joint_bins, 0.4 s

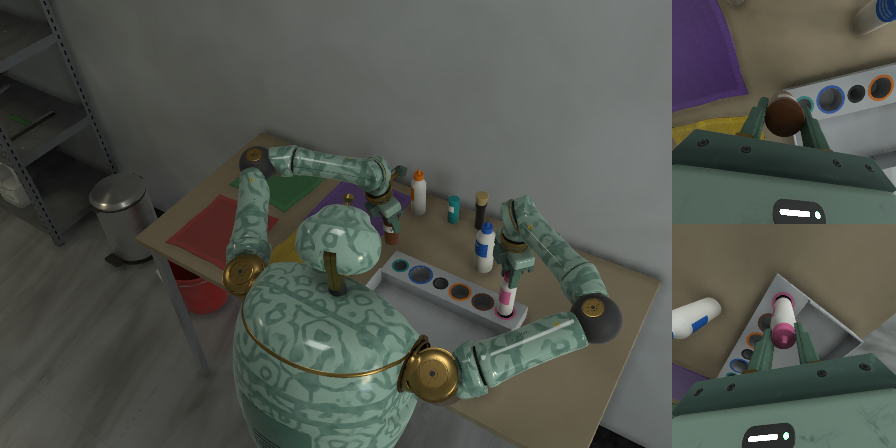R joints 134 48 -106 108 -105 109 -116, 496 -229 184, 1 0 -100, -67 -74 -1, 29. L joints 128 37 -102 110 123 -91 73, 532 123 164, 24 -10 -97, -43 -90 -1, 43. Torso joints 202. Base. Camera -519 -545 1379, 56 45 -70, 57 -82 -8

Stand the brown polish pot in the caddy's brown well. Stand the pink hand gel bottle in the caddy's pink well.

122 129 127 131 126 122 132 59 128 128 128 128 128 128 128 91 128 128 128 128
